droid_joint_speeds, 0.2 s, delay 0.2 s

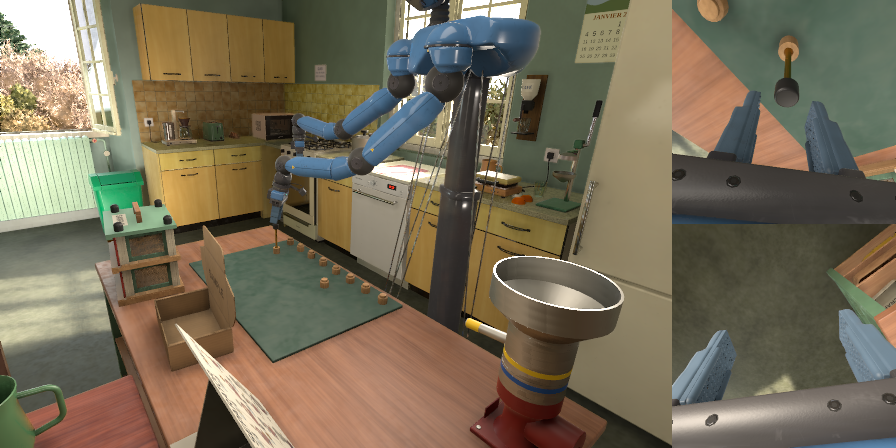R joints 51 50 50 0 -100 -51, 469 -698 1055, 0 0 -100, 0 100 0, 94. L joints -34 39 50 -4 -78 18, 599 -112 943, 19 -5 -98, 27 96 0, 42. Torso joints 803. Base. Camera 576 1397 1453, -14 -93 -34, -99 14 2

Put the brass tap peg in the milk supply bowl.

[0.00, 0.00, -0.01, 0.00, 0.01, 0.00, 0.00, 0.00, 0.09, -0.43, -0.01, 0.34, 0.02, 0.55, 0.000, 0.000, 0.000, 0.00]
